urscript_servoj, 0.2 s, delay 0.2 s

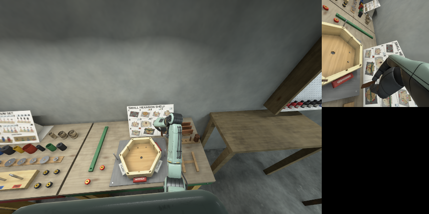R joints -82 23 100 25 -96 -58, 76 587 196, 16 16 -97, -82 57 -4, 1, tips 19 42 148, 21 69 150, 8 54 76, -13 51 68. Torso joints 755. Base. Head 86 42. Camera 36 84 902, 5 74 -67, 100 -7 0
servoj([-1.4298, 0.4079, 1.7528, 0.4446, -1.6728, -1.0198])
rq_move(252)
set_thumb([0.019, 0.042, 0.148])
set_index([0.021, 0.069, 0.150])
set_middle([0.008, 0.054, 0.076])
set_ring([-0.013, 0.051, 0.068])
set_torso([0.755])
set_base([0.000, 0.000, 0.0000])
set_head([1.5008, 0.7326])

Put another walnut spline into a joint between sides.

servoj([-1.5537, 0.4873, 1.6038, 0.5987, -1.7398, -1.2712])
rq_move(255)
set_thumb([0.021, 0.058, 0.143])
set_index([0.025, 0.052, 0.143])
set_base([0.000, 0.000, 0.0002])
set_head([1.4998, 0.7326])
